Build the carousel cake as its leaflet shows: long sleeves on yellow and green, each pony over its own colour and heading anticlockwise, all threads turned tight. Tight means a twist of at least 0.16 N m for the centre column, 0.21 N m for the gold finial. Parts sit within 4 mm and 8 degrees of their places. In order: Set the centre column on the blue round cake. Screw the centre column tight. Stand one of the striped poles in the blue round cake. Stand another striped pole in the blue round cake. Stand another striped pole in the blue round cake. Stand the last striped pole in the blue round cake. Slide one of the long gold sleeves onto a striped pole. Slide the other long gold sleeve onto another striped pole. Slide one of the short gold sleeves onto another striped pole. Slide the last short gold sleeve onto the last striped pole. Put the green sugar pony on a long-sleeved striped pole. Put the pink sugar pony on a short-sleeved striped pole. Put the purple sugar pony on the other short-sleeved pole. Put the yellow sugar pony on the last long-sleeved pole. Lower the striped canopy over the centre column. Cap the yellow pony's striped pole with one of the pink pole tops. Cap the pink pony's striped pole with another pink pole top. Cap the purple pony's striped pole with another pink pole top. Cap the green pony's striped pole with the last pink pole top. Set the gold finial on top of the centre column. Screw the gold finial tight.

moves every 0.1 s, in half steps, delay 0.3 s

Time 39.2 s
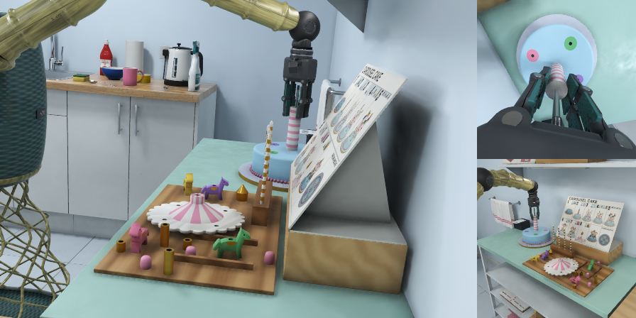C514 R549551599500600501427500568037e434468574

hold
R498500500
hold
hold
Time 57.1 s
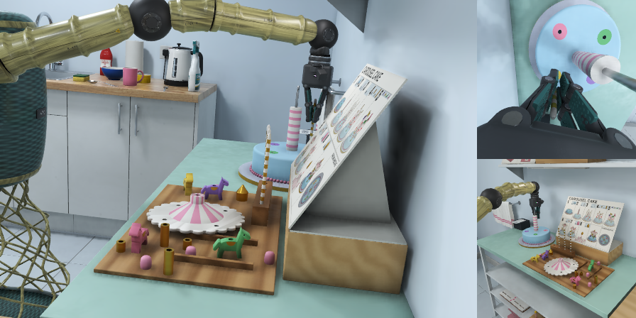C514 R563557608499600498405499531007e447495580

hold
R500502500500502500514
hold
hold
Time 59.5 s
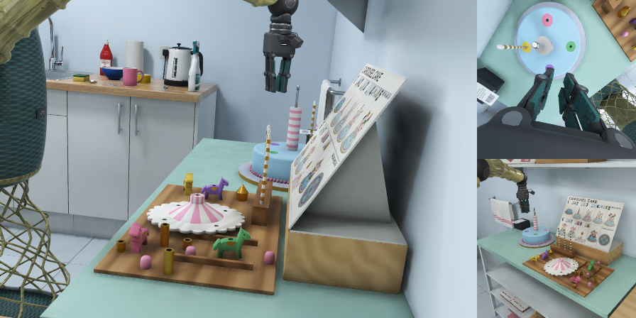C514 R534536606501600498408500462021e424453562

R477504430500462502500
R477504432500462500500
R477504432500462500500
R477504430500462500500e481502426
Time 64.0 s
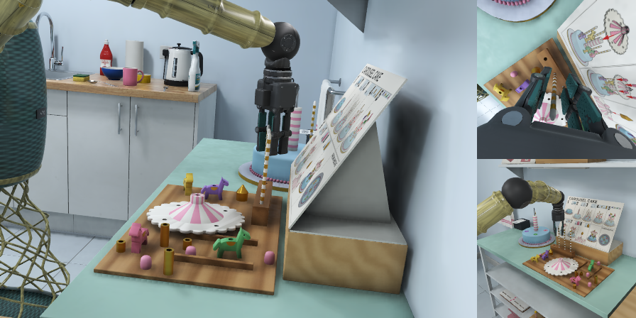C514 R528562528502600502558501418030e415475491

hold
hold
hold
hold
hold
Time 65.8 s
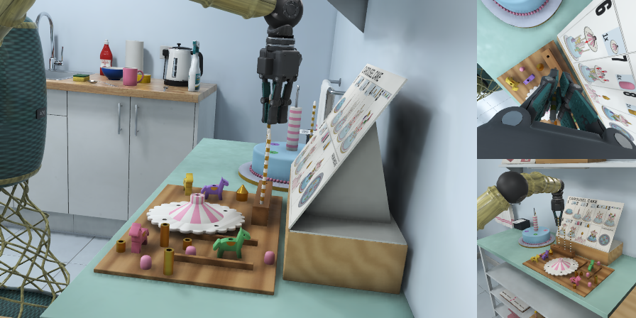C514 R528544528502600502558501418007e413470493

R512496526500506500500
R525492550500512500500
R535490571498516500500
R542488585498520500500e547500571
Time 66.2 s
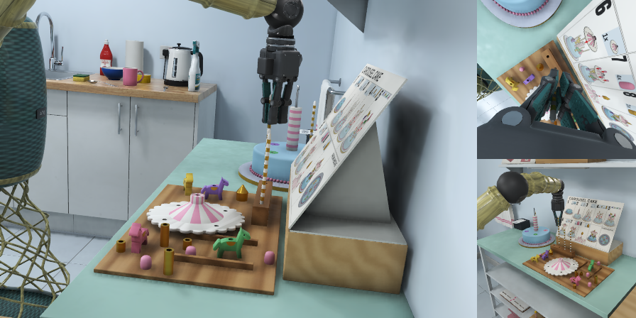C514 R528545528502600502558501418007e413470493

R546488589498522500500e549506577
R548490587500522500500
R548490587500522500500
R550488587500520500500
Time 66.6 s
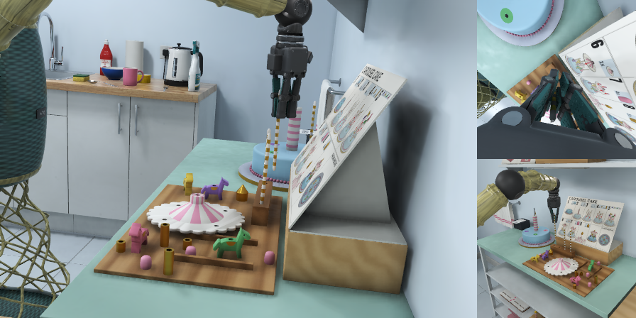C514 R536542542501600501548501412007e421469506

R554488587500520500500
R558492583498522500500
R560494579498522500500e552554601
R559492575500520500500
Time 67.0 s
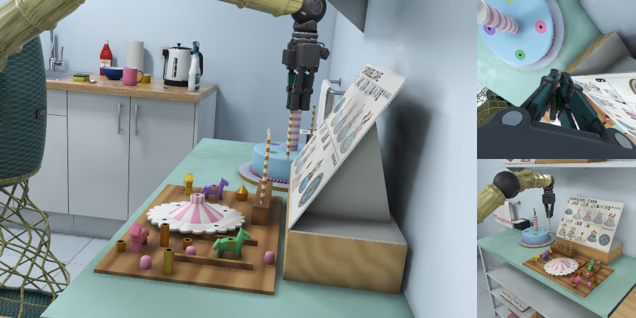C514 R548540563500600501531501405007e434473530

R551496563500518498500
R539500547498514498500
R522508526
R508518510
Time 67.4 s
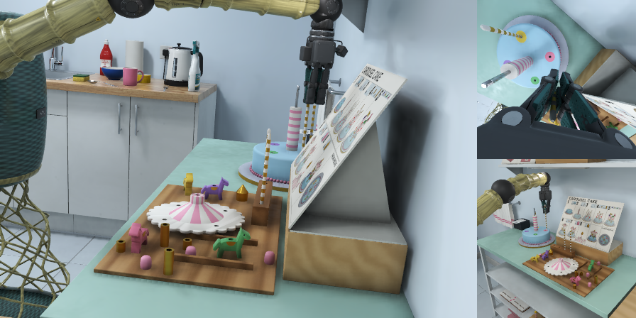C514 R559538578499600500517501401007e443483548

R502512500
R500502498
hold
hold
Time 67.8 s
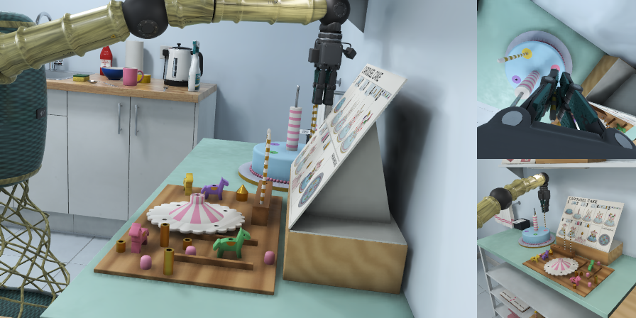C514 R565541585499600499511499401007e448493560

hold
hold
hold
R500500498
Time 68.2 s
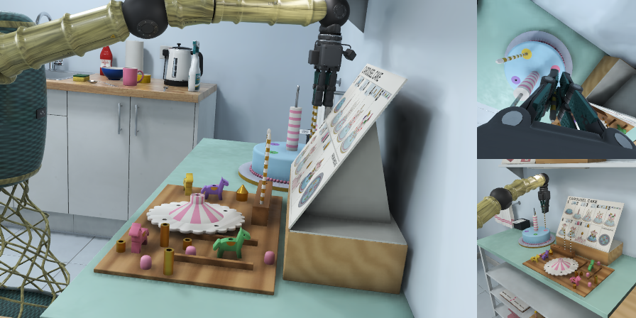C514 R565541585500600500511500401007e448493560

hold
hold
hold
R498504502
R498510502
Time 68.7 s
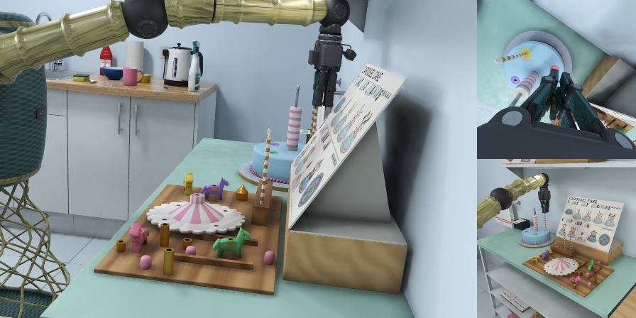C514 R565541585500600500511500401007e448493560

R498512500502502500500
R498512500
R500514500500500500500
R500518500
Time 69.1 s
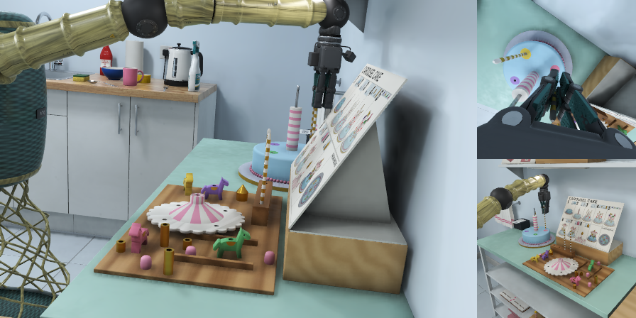C514 R565542585500600500510500401007e448492559

R500532500
R500542500
R500546500
R500542500
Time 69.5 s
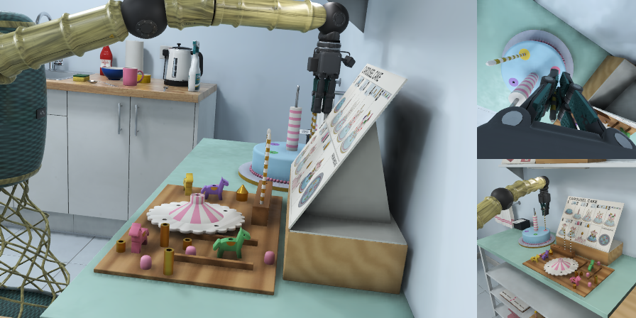C514 R565546585500600500510500401007e448493558

R500532500
R498522502
hold
R500502500
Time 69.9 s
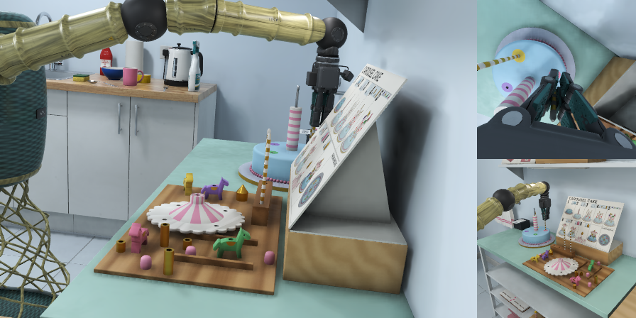C514 R565557585499600500510500401007e448495555

R500502500
hold
R500502500500500500514
hold
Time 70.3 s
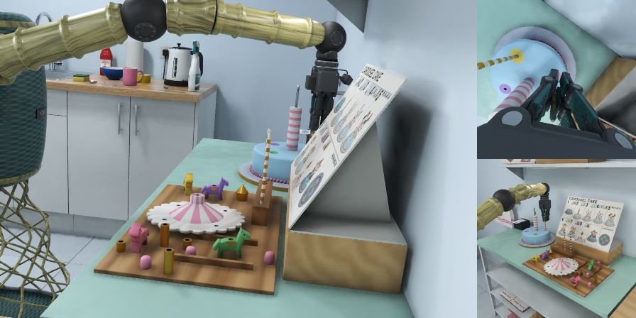C514 R565558585500600500510500401007e448495555

hold
hold
R498492502
R500470502
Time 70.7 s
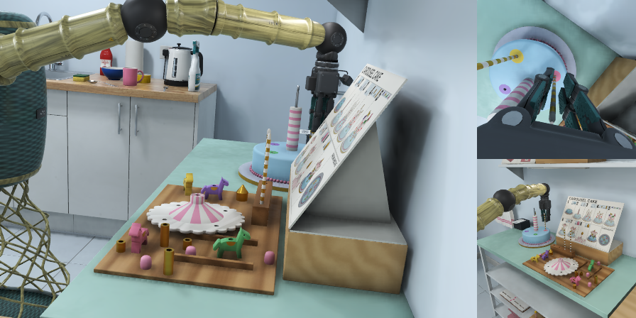C514 R565558585499600500510500401021e448495555

R500444500
R498420500e496490514
R494416496500498500500
R483438472500492500500
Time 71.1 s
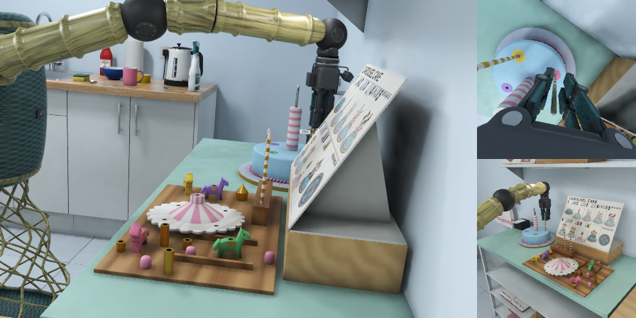C514 R565552585500600500510500401021e448493556

R471464445500484500500
R456480421500478500500
R450490411500474500500
R448498409500472502500e454456393
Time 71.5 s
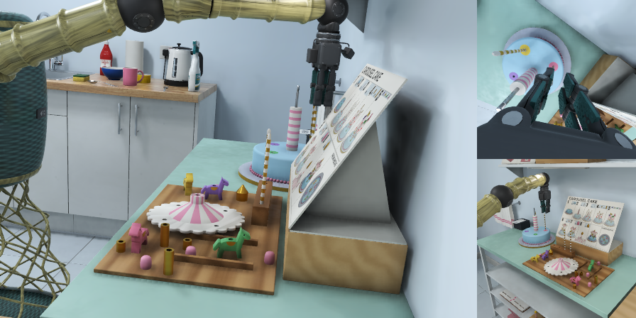C514 R561538579500600500516500401021e444486551

R448504409500472502509e456470395
R450508407500472502500
R450508407500474500500
R448506409500474500500
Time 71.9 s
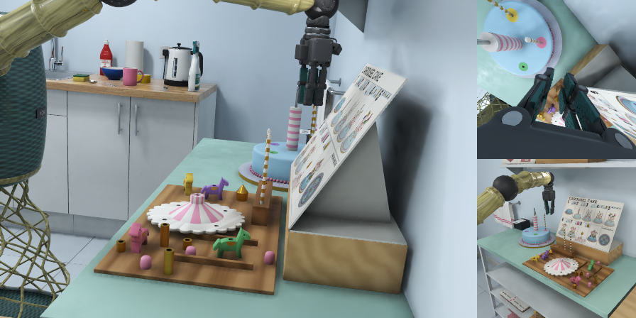C514 R552537562500600500534500406021e437476533

R448504409500472502500e450494411
R448506409500472502500
R450510409500474502500
R454508419500476502500
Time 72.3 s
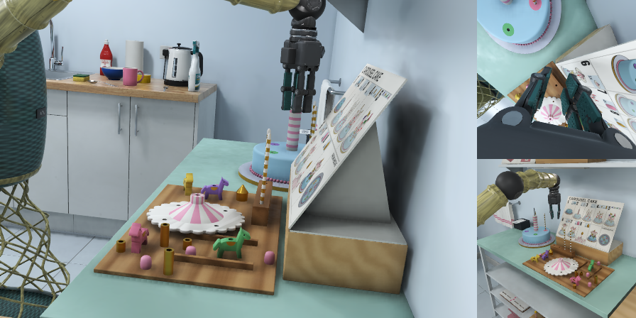C514 R540539541500600500553500415030e426471513

R461504433500480502500
R471504451500484502500
R483502468500490500500e481508470
R492500486
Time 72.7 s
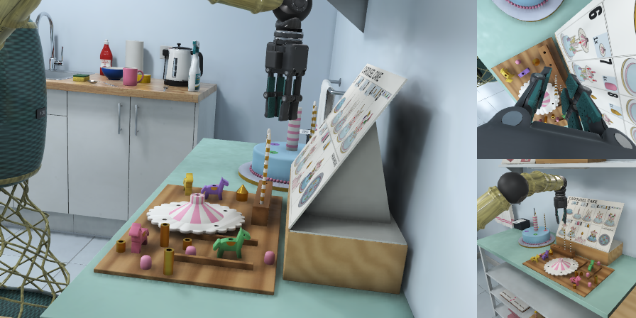C514 R530541523500600500568500427030e415470495

hold
hold
hold
hold
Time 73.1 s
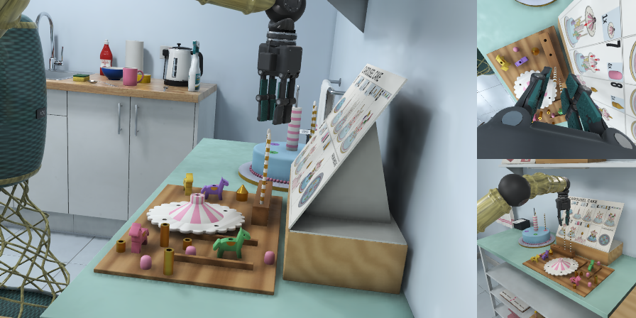C514 R527542516500600501573501431030e410472488

hold
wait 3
R500522502
R500544502
R502558502
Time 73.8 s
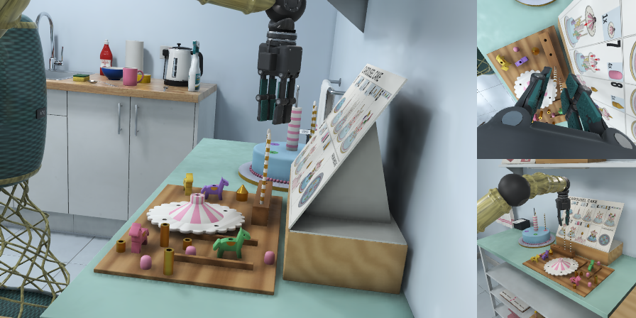C514 R527542516500600500572501431030e410471488

R502558502500498500500
R500554502e508522490
R498548502e506520490
R500536500e506514494
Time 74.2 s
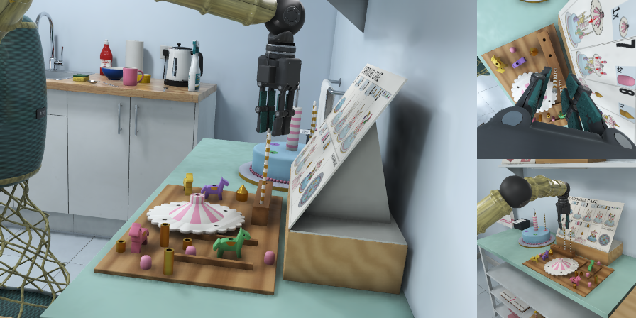C514 R527550517499600500572501431030e411474488

R500524500e504510496
R500512502
hold
hold
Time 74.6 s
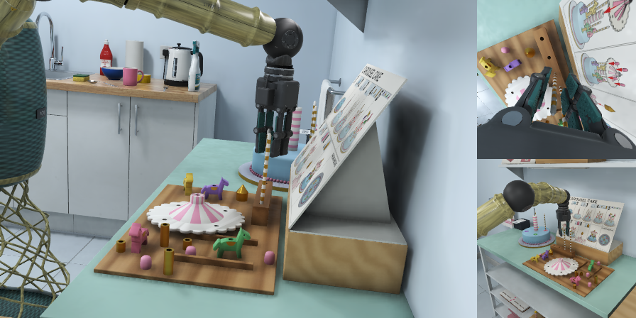C514 R527560517499600500573501432030e413478486

R498498500500500500470
hold
hold
hold
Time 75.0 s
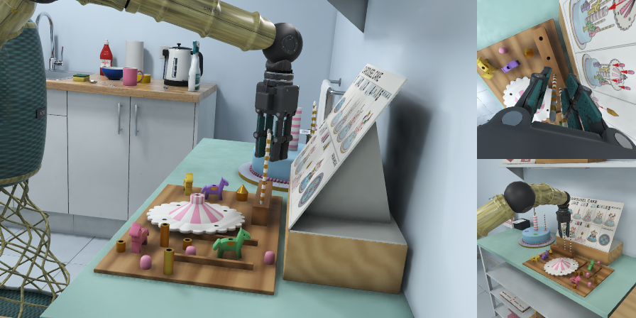C514 R527562517499600500573501432030e413478486

hold
hold
R500494502
R500472502
R500448502
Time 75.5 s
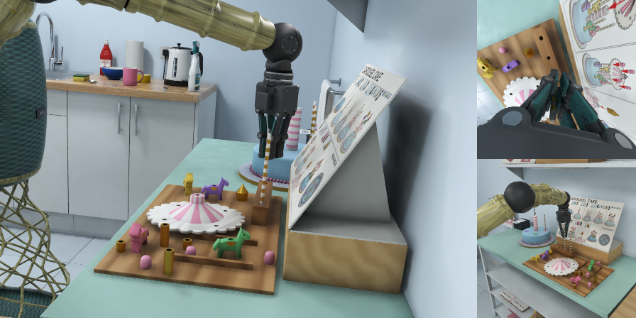C514 R527562517499600501573501432007e413478486

R498434502
R498434502e492482506
R500448502
R500466500
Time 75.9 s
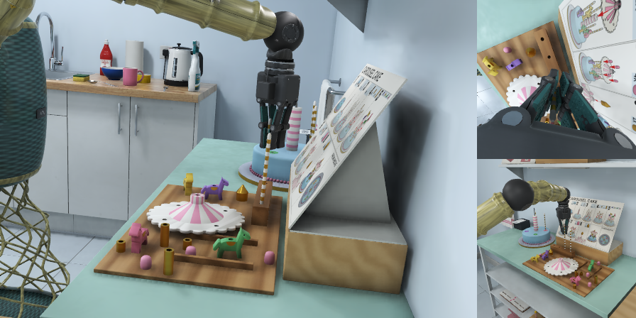C514 R527555517500600501573501432007e412476487

R500484500
R500494502
hold
hold
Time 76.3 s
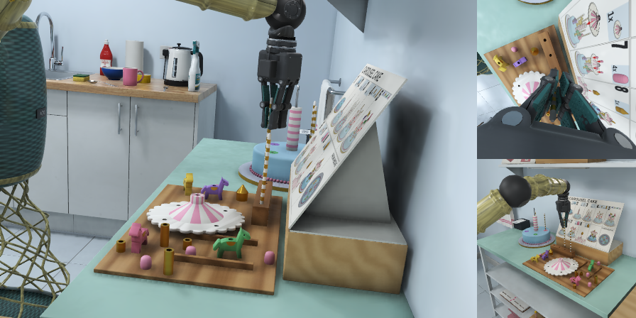C514 R527545516499600501573501432007e411473488

R499496528500504500500
R499494558500510500500
R500490584498514500500e513482536
R500488598500514500500e517482542
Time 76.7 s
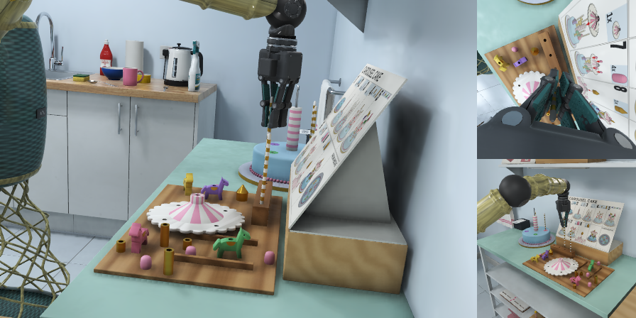C514 R527545517499600501573501431007e411472488

R500488600500514500500e517478548
R500488602500516500500e517478550
R500490604502516500500
R500490602502516500500
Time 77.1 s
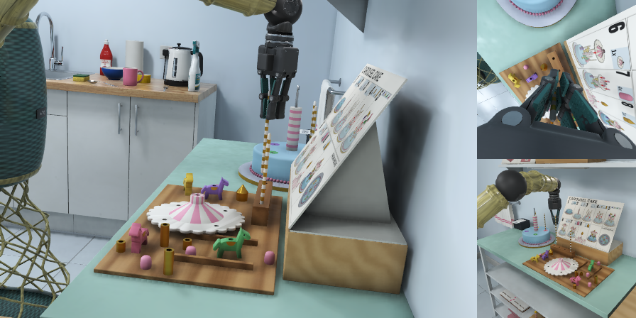C514 R527542538499600500564500423007e415467499

R498488600500516500500
R498488600500516500500e517484558
R500488604502516500500e519490558
R502490602502516500500e517490562
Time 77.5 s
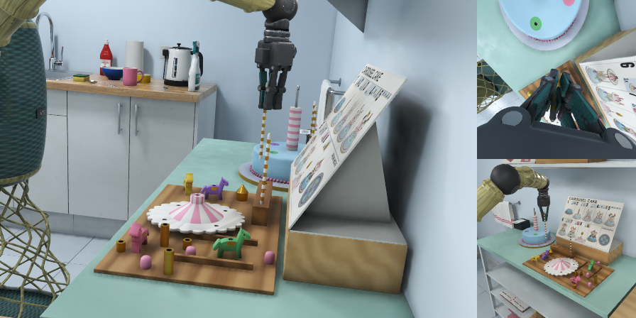C514 R527540558499600500556501417007e418464508

R502490600500516498500e517488568
R506490600500516498500e519492572
R520488600500516500500e527504577
R534490595500516500500
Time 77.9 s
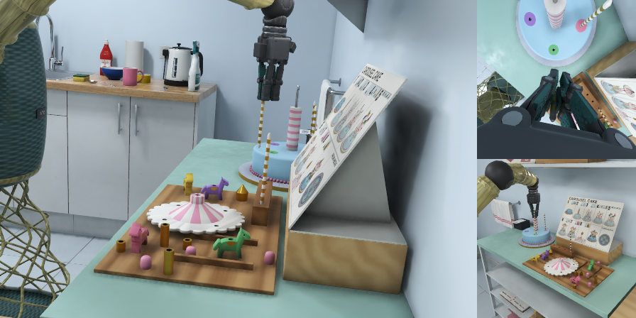C514 R527538580499600500545501411007e422461522

R546498589500516500500
R548502583502514498500
R541510569502512498500
R531514551500510498500
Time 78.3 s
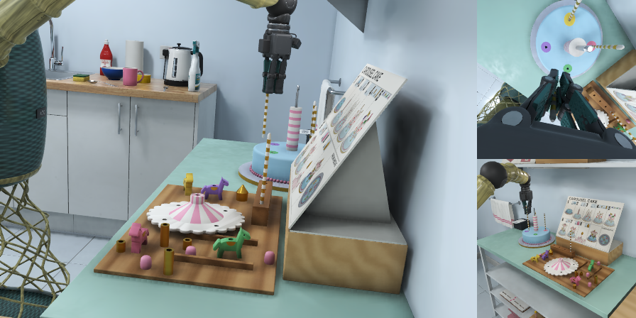C514 R532536601499600500533500406007e428461539

R517518528
R506520510e508514504
R500514502e504510494
hold
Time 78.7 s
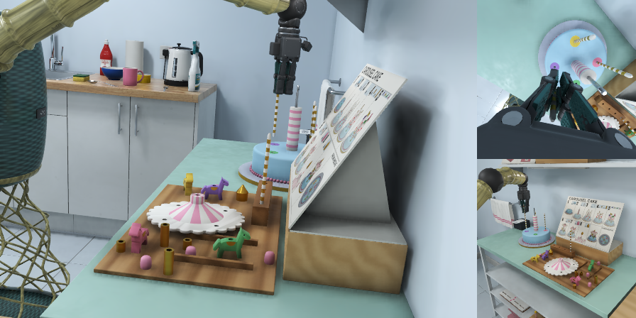C514 R541538615499600500525500403007e435468556

hold
hold
R500504498
R500508498
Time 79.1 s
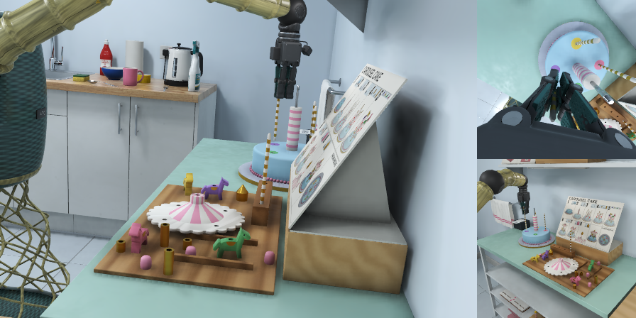C514 R541541616500600501525501403007e436470557

R500510500
R500512500500502500500
R500516500
R500520500
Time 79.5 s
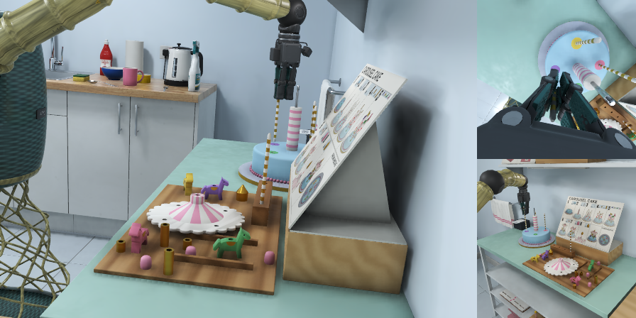C514 R541542615500600500525500403007e436470557

R500532500
R500542500
R500546502
R500542502
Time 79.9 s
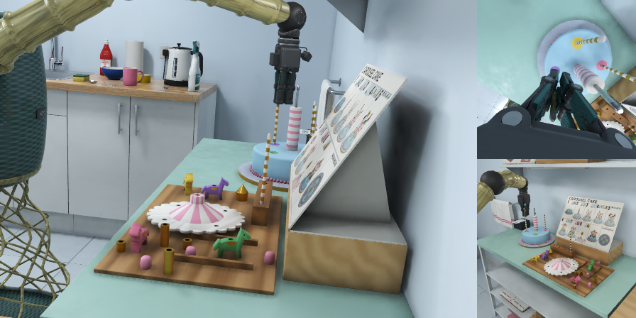C514 R541546615500600501524501403007e437471556

R498532500
R498520500
R500510500
R500502500
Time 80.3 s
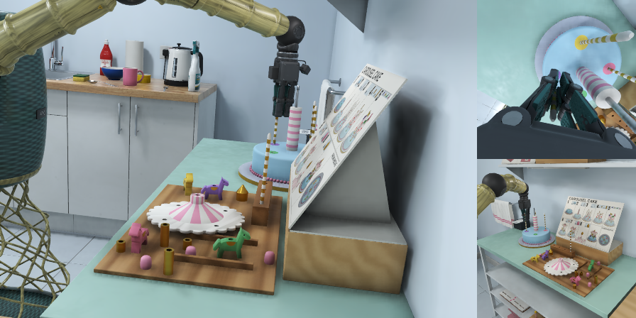C514 R541556615500600500524500403007e439474556

hold
hold
R500502500500500500514
hold
hold
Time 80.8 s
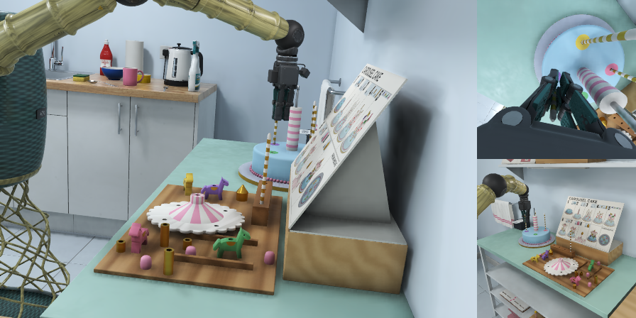C514 R541557615500600501524500403007e439475556

hold
R498482500e500498494
R500452500
R500428500
